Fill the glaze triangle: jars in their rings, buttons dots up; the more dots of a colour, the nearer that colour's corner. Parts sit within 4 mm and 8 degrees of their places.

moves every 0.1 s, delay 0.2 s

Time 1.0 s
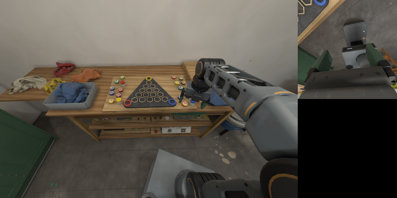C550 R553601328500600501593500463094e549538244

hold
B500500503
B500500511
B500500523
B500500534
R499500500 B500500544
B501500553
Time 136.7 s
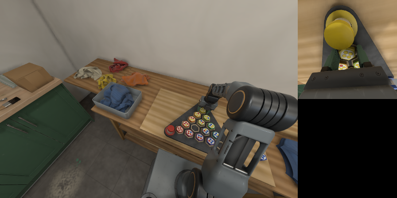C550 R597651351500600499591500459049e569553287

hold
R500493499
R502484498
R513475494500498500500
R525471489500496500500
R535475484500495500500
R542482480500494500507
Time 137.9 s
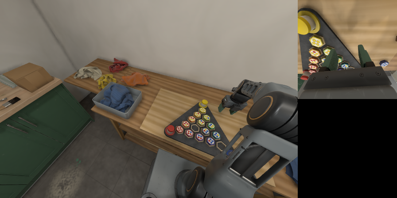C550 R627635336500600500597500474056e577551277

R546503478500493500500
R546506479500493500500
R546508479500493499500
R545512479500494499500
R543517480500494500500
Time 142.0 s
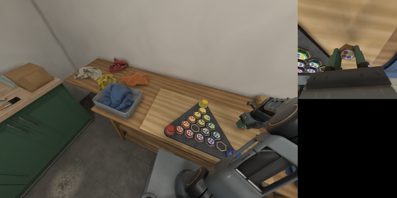C550 R636642317501600500599499483038e579548269

R449494501500506500500
R450495501500506501500
R449496501499506501500
R449498501499506501500
R449501501500506500500
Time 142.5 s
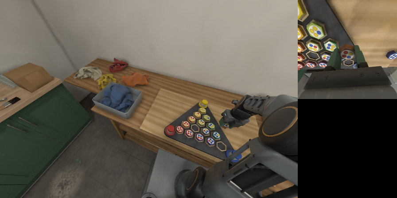C550 R608639317500600500596500472038e563541262

R450504501500506500500
R451507501500506501500
R459513502500505501500
R469518501500503501500
R482517501
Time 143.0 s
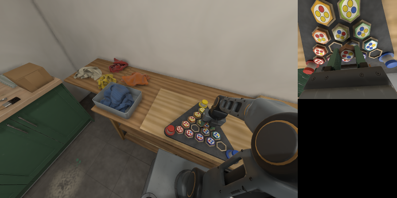C550 R581641318500600499592499461038e554539257

R493513501501501500500
R499507500
R500502500500500500500
hold
hold
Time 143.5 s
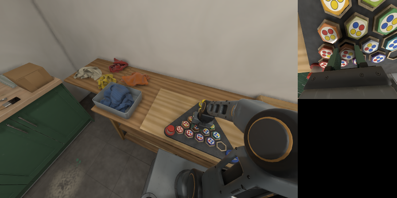C550 R574648318500600500591500459038e555539260

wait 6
R500502501
R500504501
R500505500
R500505500
R500505500
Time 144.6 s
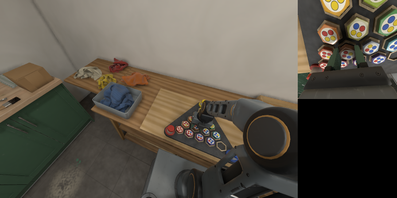C550 R574649318500600500591500459038e555540262

R500504500
hold
R500501500500500500511
hold
hold
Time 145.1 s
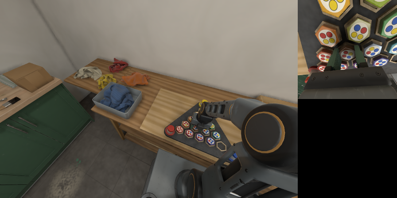C550 R574651318500600500591500459038e555540263

hold
hold
hold
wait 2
R501491500
R503481499500499500500
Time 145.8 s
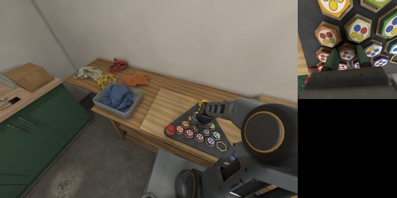C550 R574651318500600500591500459049e555540263

R512470494500495500500
R523465488500491500500
R535470482500487500500
R543480478500483500507
R547489477499481500500
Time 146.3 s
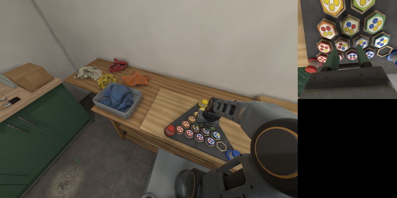C550 R581638315500600500595500468049e553538251

R548495476499481500500
R549499476500481500500
R549502475500481500500
R549505475500480499500
R548508476499480499500
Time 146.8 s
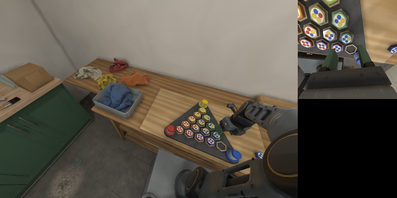C550 R607633301499600500600501503056e557538252

R548510476499481500500
R549513476500481500500
R548515476500481499500
R547518476500481499500
R542521479500484499500
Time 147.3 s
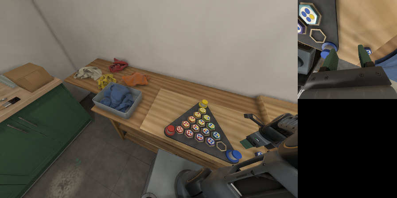C550 R634638288499600500592500539056e573542256

R534522483500487500500
R521519490500491500500
R511515495500496499500
R504509498
hold
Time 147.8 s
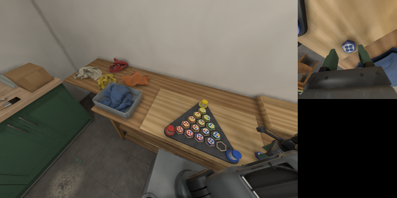C550 R651648279499600500580500561056e587549257

hold
hold
hold
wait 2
R500506501
R500511501
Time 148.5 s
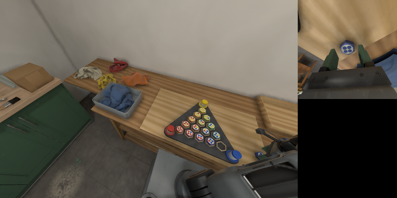C550 R652650278500600500579500561056e588549257

R500512500
R500508500500500500477
R500505500
R500503500
hold
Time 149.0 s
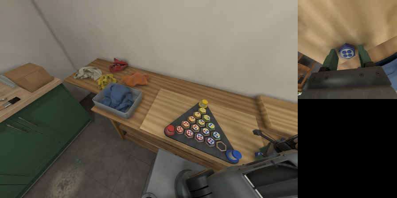C550 R652654279500600500579500561056e590551258

hold
hold
hold
R501500500500500500492
hold
R500500500
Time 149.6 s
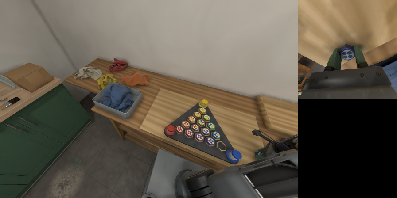C550 R652655279500600500579500561038e590551258

hold
hold
R499492500
R497483501
R489472503
R479465505
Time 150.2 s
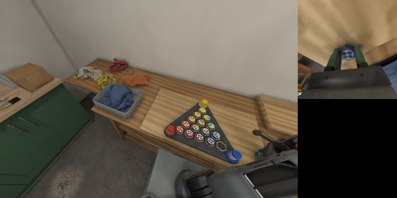C550 R652652279500600500579500561038e588549257

R468466507
R461471510500501500500
R456478511
R453484511
R451491512500501501500
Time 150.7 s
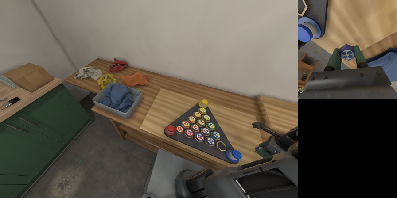C550 R636636283501600500580499560038e568540253

R451498512
R453510511500501501500
R458520510
R470528508
R482532505
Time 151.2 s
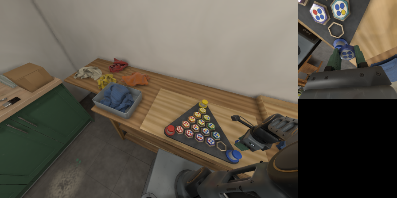C550 R610635289501600500581499559038e553538247

R492526502
R497516500
R499507500
hold
hold
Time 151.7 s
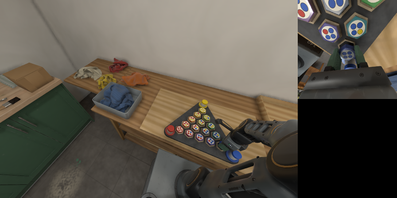C550 R603648291500600500581500559038e558538252

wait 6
R500501500
R499503500
R499504500
R500505500
R500506500
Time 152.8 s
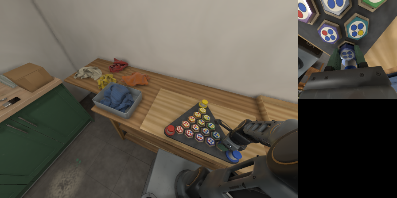C550 R603649291500600500581500559038e558538252

R500506500
R500504500
hold
R500500500500500500511
hold
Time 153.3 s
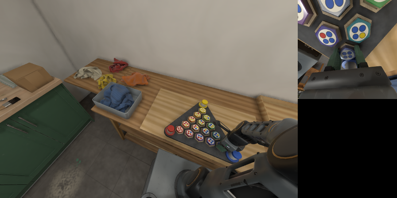C550 R603651291500600500581500559038e560539254

hold
hold
hold
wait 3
R500493500
R500483500
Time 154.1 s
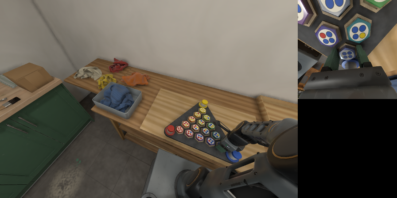C550 R603652291500600500581500559049e560539254

R500469500
R500457500500500500540
R500451500499500500540
R500450500499501500540
R501455500500501500540
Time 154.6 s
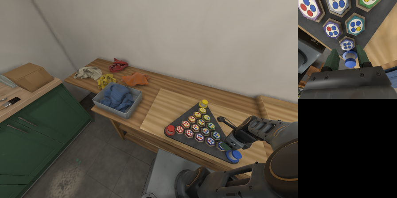C550 R603636291500600500581500559050e549538244

R500461500
R500473500
R500484500
R501493500
hold
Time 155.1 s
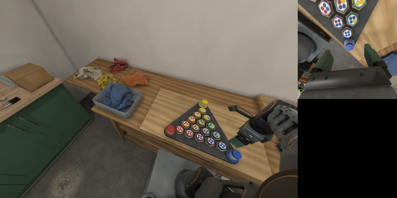C550 R603615291500600500581500558094e542538238

hold
hold
hold
hold
hold
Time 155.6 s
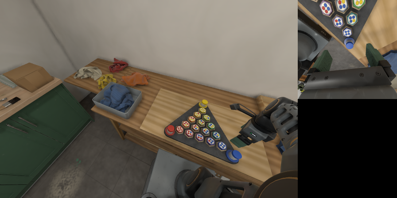C550 R603614291500600500581500558094e542538238

hold
hold
hold
hold
hold
